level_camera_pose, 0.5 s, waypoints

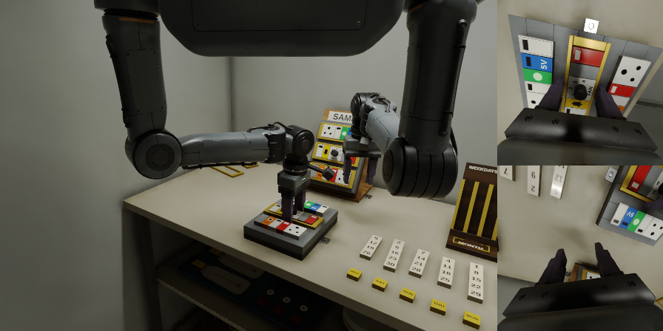R 310 368 863, 0 100 0, -100 0 10, 55. L 122 444 808, 0 100 1, -58 0 -81, 58. Base. Camera 500, 0 35 94, 100 1 0
R578592466500600500400500510055 L530611452500600501442500419058 B500500500

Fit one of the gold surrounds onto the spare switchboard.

R577592466 L530609452500600500442500419048
